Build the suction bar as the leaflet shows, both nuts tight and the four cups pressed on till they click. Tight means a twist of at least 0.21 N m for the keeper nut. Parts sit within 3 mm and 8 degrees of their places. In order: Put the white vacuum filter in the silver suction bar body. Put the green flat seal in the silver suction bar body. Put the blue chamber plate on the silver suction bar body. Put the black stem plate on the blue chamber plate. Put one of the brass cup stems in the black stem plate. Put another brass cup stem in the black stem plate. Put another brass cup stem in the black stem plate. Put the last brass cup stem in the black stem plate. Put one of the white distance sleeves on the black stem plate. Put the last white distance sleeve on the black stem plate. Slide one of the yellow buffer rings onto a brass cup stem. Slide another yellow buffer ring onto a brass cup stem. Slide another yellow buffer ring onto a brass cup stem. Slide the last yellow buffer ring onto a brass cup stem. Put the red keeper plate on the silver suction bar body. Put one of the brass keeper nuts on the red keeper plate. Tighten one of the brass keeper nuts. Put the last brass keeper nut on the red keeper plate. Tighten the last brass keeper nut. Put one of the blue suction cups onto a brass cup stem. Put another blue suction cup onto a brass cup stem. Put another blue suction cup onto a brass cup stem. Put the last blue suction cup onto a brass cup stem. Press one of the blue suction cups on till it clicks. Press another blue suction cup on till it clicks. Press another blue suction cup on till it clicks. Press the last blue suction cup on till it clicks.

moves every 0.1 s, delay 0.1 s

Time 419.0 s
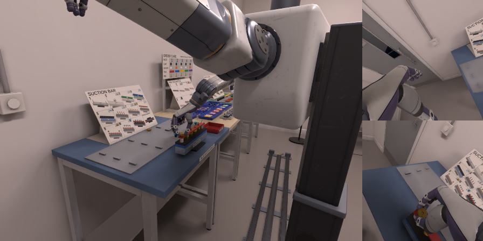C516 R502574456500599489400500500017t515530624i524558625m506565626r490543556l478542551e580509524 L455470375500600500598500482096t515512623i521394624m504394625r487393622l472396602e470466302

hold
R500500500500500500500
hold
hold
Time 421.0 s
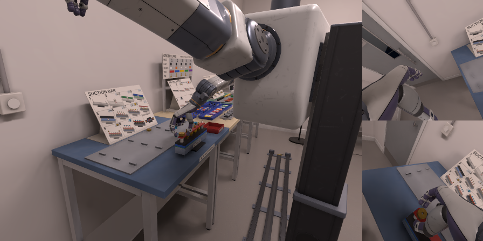C516 R502574456499599489400499499039t515520624i524574625m506573625r490540565l479538558e580509524 L455470376500600500598500482096t515512623i521394624m504394625r487393622l472396602e470466302

R501492501500501499500
R501489501
R500488501
R500491500
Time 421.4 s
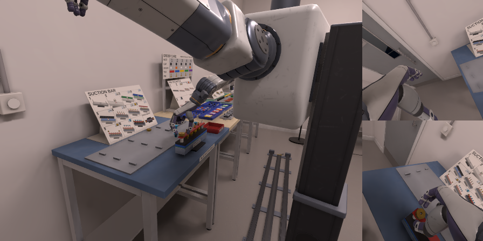C516 R502572456500599489400500500039t515520624i524574625m506573625r490540566l478539559e580508524 L455470376500600500598500482096t515512623i521394624m504394625r487393622l472396602e470466302

R500495500
hold
hold
R500509502501482500500
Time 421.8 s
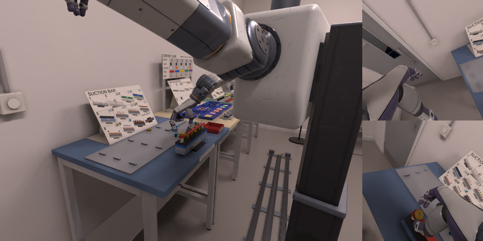C516 R502569456500599489400500500039t515520624i524574625m506573625r490540566l478539559e580506524 L455470376500600500598500482096t515512623i521394624m504394625r487393622l472396602e470466302

R500518503501465500500e501480503
R499515504501461500500e491466501
R498506502500466501500e483460499
R498500501500471501500e483466496 Le500500500
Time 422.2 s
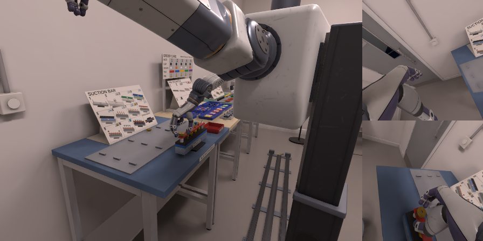C516 R502574457504600491406501465039t515520624i524574625m506573625r490540566l478539559e579499525 L455469376500600500598500482096t515512623i521394624m504394625r487393622l472396602e470466302

R499500501500472500500e489487497 Le500500501
R499499501500472500500e497513499
R500500500499471500500e500532499
R500500500499473500500t500504500i500496500m500496500e500535498
